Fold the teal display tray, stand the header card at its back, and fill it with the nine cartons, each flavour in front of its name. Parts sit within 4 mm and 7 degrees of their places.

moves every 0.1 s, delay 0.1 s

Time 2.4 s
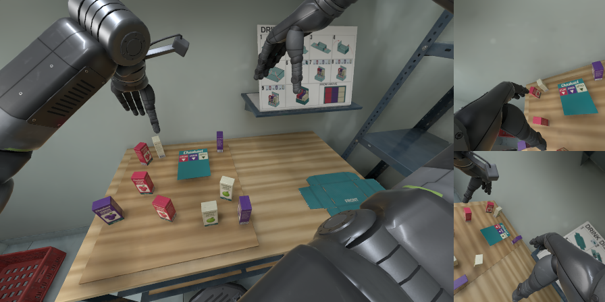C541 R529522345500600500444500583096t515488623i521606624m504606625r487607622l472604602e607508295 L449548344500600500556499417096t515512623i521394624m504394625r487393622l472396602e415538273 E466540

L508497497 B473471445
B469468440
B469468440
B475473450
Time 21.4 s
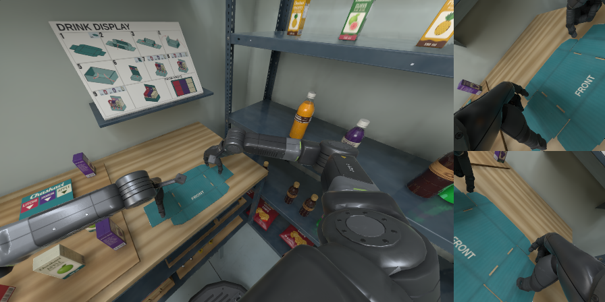C541 R485623369501600500419501559043t515507625i515587626m506543573r490540566l479539559e581574334 L442622327501600492535493407070t515512623i516398625m506457575r490460566l479461560e391568254 E466540

R474495508500471500500t500495500 L508496499493525498500
R474495508500470500500 L510497500493526498500i500499500
R474494508500470500500 L512499499494526498500
R474494508501470501500 L510501498498526498500
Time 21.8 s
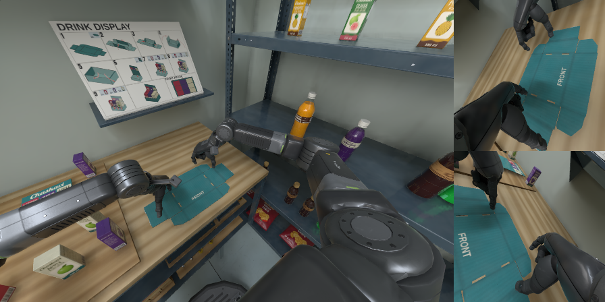C541 R476621373501600499403501526050t515502625i515591625m506543574r490540566l478539560e571574338 L445621326499599483503483402072t515512623i515395624m506457575r490460566l479461560e390565254 E466540

R474495508501470501500i500500501 L509502497503526497500
R475497506501470500500 L507503496506525496500e494504491
R475500504500471500500 L508504496507526496500
R477504501500472500500 L508504497507526496500
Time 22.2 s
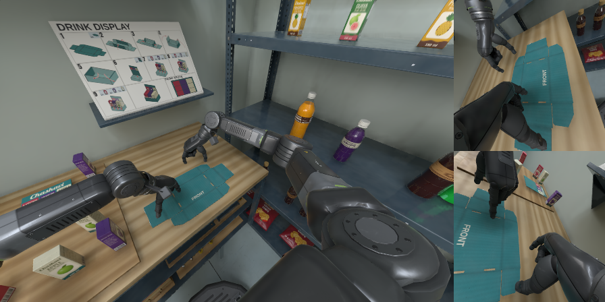C541 R464620377500600500402500478051t515502625i515592626m506543574r490540567l478539560e553575342 L450623326497599487462486408072t516512623i515394624m506457575r490460566l479461560e389566252 E466540

R479508499501474500500 L508506497506525496500
R482510497501477500500 L508506497506523497500
R486511495501482500500 L508505497505520497500
R491509495501488500500 L506504498504516498500
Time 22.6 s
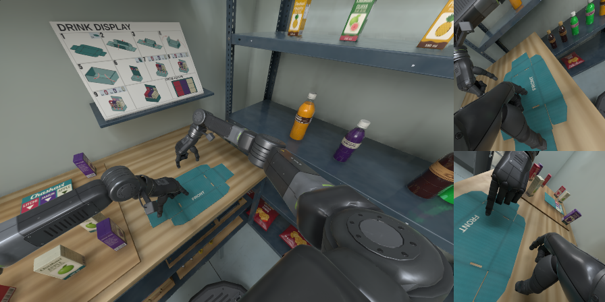C541 R455624376500600499416499446051t515502625i515591626m506543574r490540567l478539560e533574342 L453626325498600496433496426072t516512623i515394624m506457575r490460566l479461560e389570250 E466540

R495506496501492500500 L505503498503513498500
R498503497 L503508498502508499500
L502513498
L500514499
